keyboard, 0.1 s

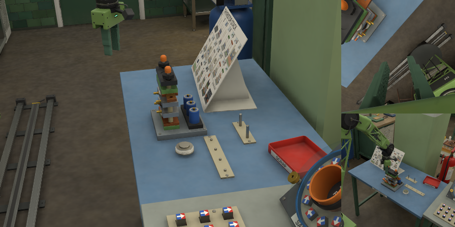R -197 490 1348, -1 100 0, -40 0 -92, 36. Base. Camera 793, -2 46 89, 100 5 0

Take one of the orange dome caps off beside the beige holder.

> d22 f2 w4 e3
